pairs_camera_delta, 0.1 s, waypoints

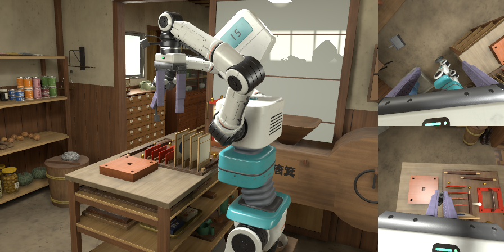R -176 -105 1672, -43 79 45, 58 -14 80, 13. L -63 -67 1076, -3 97 22, -50 -21 84, 128. Base. Camera 604, 3 -98 -22

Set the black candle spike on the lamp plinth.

R: position x=-28 y=+38 z=-6 rotation rx=+0.5 ry=-8.5 rz=-0.2 grip=-13 | L: position x=+0 y=+0 z=+0 rotation rx=-0.3 ry=+0.2 rz=+0.0 | base forward=+0 left=+0 turn_left=+0.0
